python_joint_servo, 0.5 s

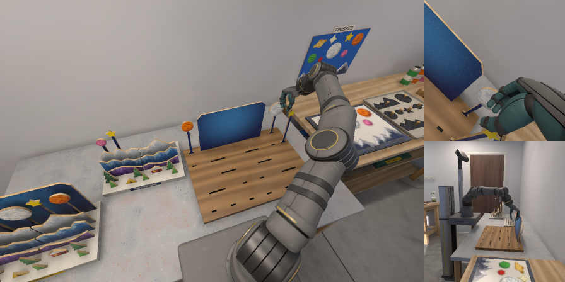R joints 65 63 57 45 -31 63 -34, 532 -366 236, -10 1 -99, 99 1 -10, 17, tips 13 24 105, 18 54 105, 4 54 105. Torso joints 591. Base. Head -18 49. Camera 14 130 760, 62 -20 -76, -31 -95 0
arm.servo_j([1.137, 1.093, 0.993, 0.780, -0.542, 1.095, -0.586])
arm.gripper.move(0.017)
arm.move_thumb(0.013, 0.024, 0.105)
arm.move_index(0.018, 0.054, 0.105)
arm.move_middle(0.004, 0.054, 0.105)
torso.move(0.591)
base.move(0.000, 0.000, 0.000)
head.move(-0.314, 0.855)

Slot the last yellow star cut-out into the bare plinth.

arm.servo_j([1.137, 1.093, 0.993, 0.779, -0.542, 1.095, -0.586])
base.move(0.000, -0.033, -0.001)
